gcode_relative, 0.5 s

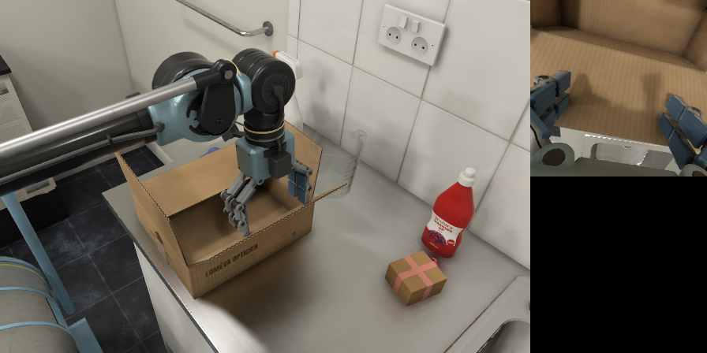R 374 603 188, 12 -1 -99, 4 100 0, 120. Camera 774 264 733, -58 48 -66, 63 78 1

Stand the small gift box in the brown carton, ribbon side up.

G91 G1 X19.3 Y4.2 Z3.7 A0.0 B5.8 C1.0 S119.9
